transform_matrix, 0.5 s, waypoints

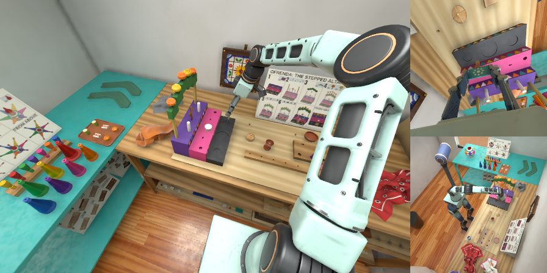R 597 215 215, 2 27 -96, -100 9 0, 55. Base. Camera -8 158 751, 59 19 -79, 30 -95 0
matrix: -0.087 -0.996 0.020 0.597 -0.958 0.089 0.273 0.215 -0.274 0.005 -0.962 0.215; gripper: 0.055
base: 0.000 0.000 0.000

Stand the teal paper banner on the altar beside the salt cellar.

matrix: 0.001 -1.000 0.006 0.611 -0.961 0.001 0.275 0.315 -0.275 -0.006 -0.961 0.191; gripper: 0.052
